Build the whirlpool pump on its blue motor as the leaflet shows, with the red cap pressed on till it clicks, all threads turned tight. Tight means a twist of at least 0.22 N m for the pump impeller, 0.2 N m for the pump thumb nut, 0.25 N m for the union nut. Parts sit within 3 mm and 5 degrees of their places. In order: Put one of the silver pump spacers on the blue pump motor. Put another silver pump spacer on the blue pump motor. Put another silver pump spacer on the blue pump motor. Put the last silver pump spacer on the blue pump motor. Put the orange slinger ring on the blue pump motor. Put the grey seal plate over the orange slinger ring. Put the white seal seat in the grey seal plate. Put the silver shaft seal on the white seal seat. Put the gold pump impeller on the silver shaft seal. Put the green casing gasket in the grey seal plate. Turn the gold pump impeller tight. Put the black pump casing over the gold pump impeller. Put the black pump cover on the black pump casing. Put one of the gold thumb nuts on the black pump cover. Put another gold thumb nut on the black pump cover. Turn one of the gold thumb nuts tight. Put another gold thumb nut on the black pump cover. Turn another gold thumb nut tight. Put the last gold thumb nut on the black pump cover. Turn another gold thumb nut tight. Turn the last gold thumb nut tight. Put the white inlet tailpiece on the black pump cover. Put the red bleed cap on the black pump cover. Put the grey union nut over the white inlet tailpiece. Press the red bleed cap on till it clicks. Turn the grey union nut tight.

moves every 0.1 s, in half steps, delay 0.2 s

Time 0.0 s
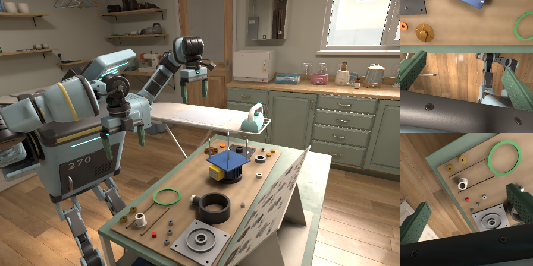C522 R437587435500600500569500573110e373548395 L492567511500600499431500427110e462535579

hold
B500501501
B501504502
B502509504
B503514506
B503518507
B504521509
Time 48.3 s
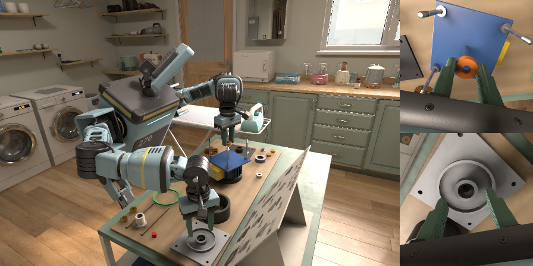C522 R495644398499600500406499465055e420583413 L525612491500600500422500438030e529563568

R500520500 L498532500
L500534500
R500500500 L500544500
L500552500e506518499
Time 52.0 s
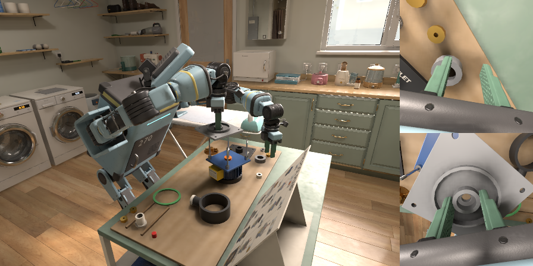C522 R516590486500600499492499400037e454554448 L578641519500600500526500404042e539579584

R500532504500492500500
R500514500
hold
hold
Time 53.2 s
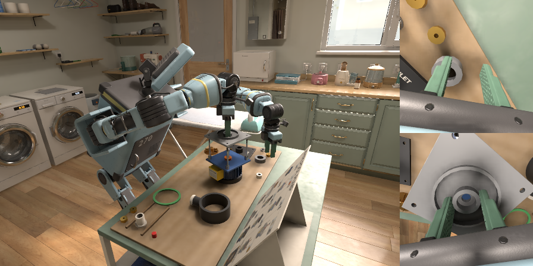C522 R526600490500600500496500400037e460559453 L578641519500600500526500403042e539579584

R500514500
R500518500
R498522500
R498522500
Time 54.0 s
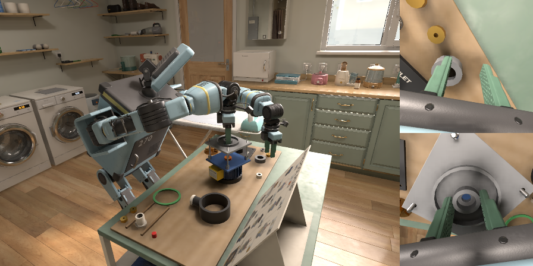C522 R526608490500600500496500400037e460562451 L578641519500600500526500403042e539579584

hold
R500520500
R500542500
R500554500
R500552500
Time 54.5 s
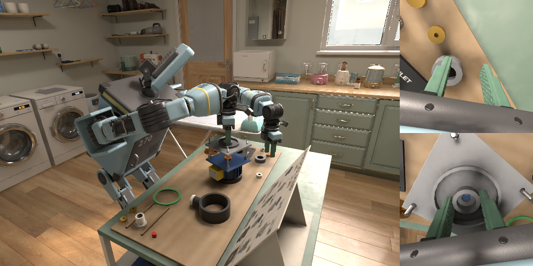C522 R526612490500600500496500400037e461565449 L578640519500600500526500403042e539579584

R498544500e501514494
R500528500
R500512500
hold
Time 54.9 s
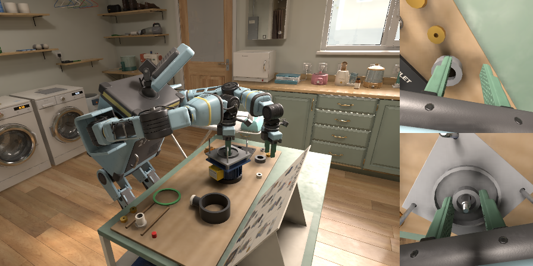C522 R526622490500600500496500400037e461569448 L578640519500600500526500403042e539579584

hold
hold
hold
R500498502
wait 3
R500500500500500500511
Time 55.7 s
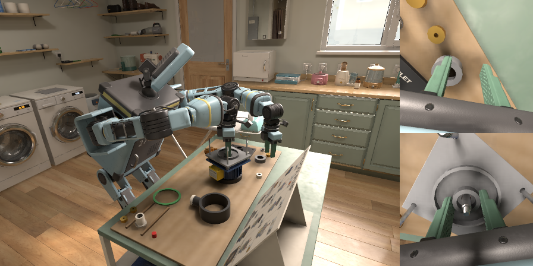C522 R526622490500600500496500400037e461569448 L578641519500600500526500403042e539579584

hold
hold
hold
R500488500500506500500 L497492492
R498468498500512500500 L490478479
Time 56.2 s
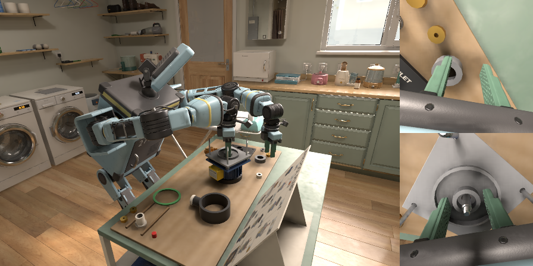C522 R526622490500600500496500400048e461569448 L578641519500600500526500403042e539579584

R489448495500524502500 L482460460
R477438488498542502503 L474444442
R456450481498554500513e465458476 L471430431
R430480469498560500500e449468451 L466424427
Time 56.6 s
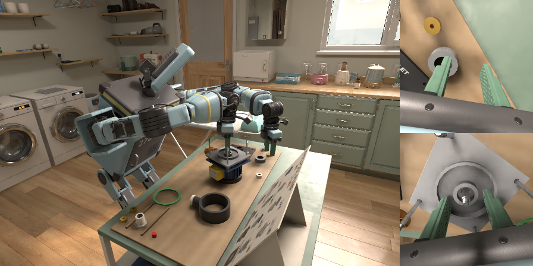C522 R524614489499600500482500402048e459564448 L576634513500600500526500403042e536576577

R413508461498566502512e437480438 L464438427
R403526458498572502500 L465462431
R399534458498576500511 L468498443
R397538457496578502500e419496440 L469536457
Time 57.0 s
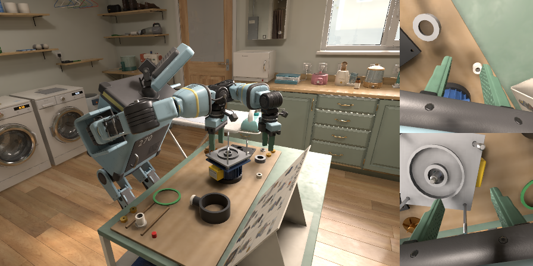C522 R508611482499600499438498421073e446559435 L568620497500600500526500403042e529571561

R397538457496578502512e416494448 L473566471
R399538456496580502500e412500451 L476584482
R401540458496578500511e415508457 L481580488
R403548458496578500500e413514461 L487560493
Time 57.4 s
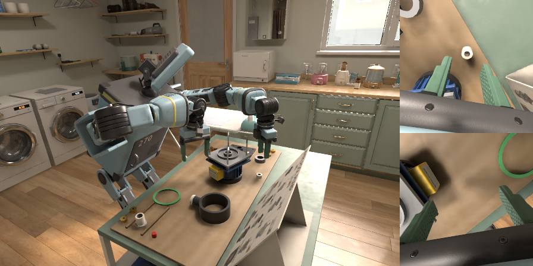C522 R485620473497600498405497470096e427558422 L562629488500600500526500403042e528578557

R416560465496564500500 L492534497
R439576474498540500500 L496514498
R464574486498518502500
R483558494
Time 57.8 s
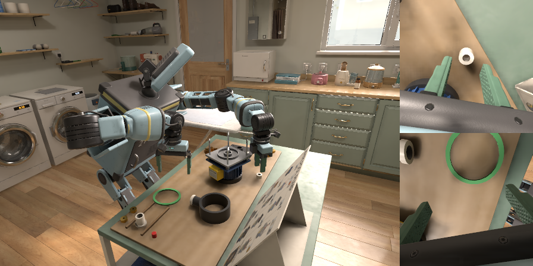C522 R466632464496600497402497521107e412564414 L559640487500600500526500403042e528582557

R496536498
R500516500500500500500
hold
hold
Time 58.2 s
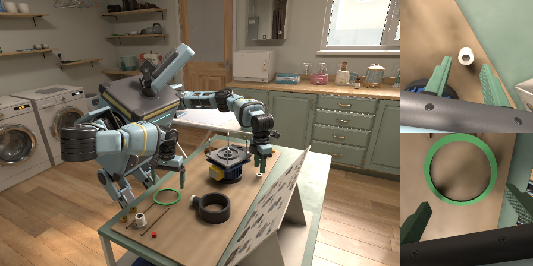C522 R463643463495600496403496526107e412569413 L559641487500600500526500403042e528582557

L502518502
L502536502
L502538502e500512502
L502528500500500498470
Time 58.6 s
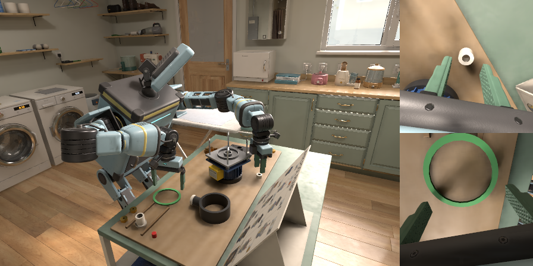C522 R463643463495600496403496526107e412569413 L560643487500600500526500403042e529584557

L500516500
hold
L500502500
L500498500
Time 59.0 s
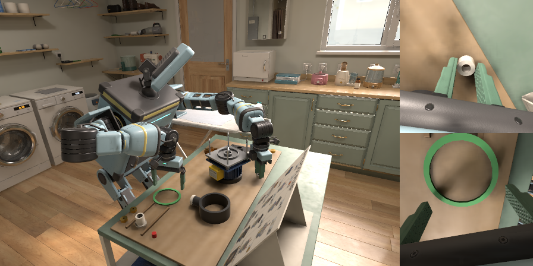C522 R463643463495600496403496526107e412569413 L560648487501600500526500403024e529585557

L500480500
L500456500500502500500
L500428500500506500500
L500406500500510500500
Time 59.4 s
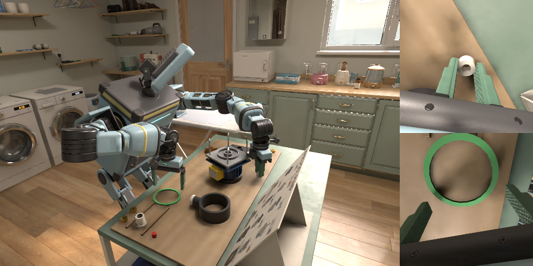C522 R463643463495600496403496526107e412569413 L560644487501600500526500403024e529582557

L500392500500512500500
L498388500500514502500e478444486
L496388498500516502500
L490390499500516500500
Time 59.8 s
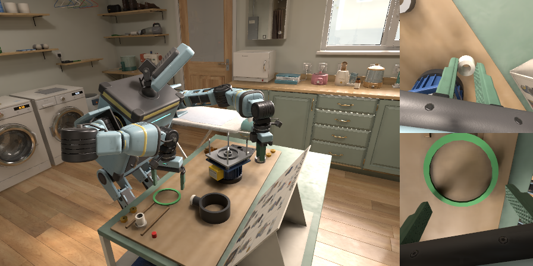C522 R463643463495600496403496526107e412569413 L560621487500600500517500401024e526572556

L472400503502514500500
L452414507502512500500
L428442508500512500500
L411468511500512500500e511460549
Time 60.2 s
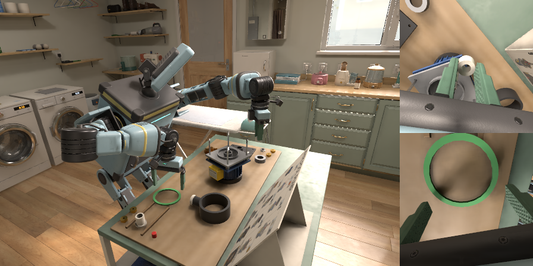C522 R463643463495600496403496526107e412569413 L553599487500600500505500400024e521561555

L403492514500514500500e513468547
L403512512500514502500e512484539
L420540508500512502500e513500527
L446560506500510502500
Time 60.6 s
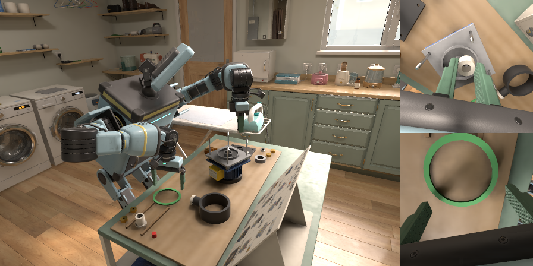C522 R463643463495600496403496526107e412569413 L533596490501600500495500400024e524555565

L474558503500508502500
L490548501500506502500
L498528500
hold
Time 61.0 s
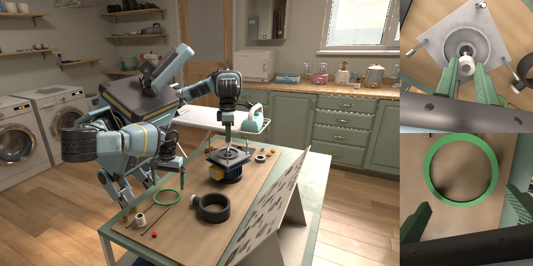C522 R463643463495600496403496526107e412569413 L525607491500600500488500401024e527558567

hold
L500512500
L500526500498500498500
R500500500 L500528500
